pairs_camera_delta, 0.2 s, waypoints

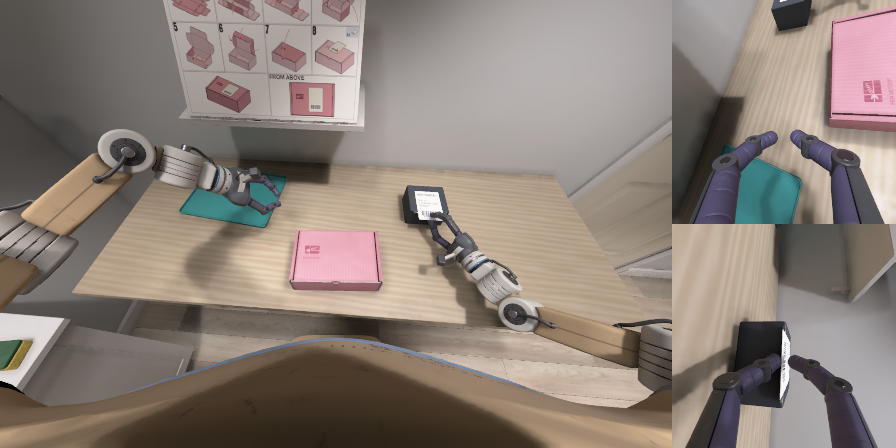R 292 -14 675, -40 -69 61, 1 -67 -75, 7, tips 0 -11 146, 0 12 147. L -166 -71 617, 55 15 82, 16 95 -28, 14, tips 0 16 146, 0 -15 147. Base. Head 0 56. Camera 1471, 0 -56 -83

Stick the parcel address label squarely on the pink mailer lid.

R: grip=-7 thumb thumb_x=+0 thumb_y=+5 thumb_z=+0 index index_x=+0 index_y=-5 index_z=+0 | L: position x=+0 y=+0 z=+0 grip=+1 thumb thumb_x=+0 thumb_y=+1 thumb_z=+0 index index_x=+0 index_y=+0 index_z=+0
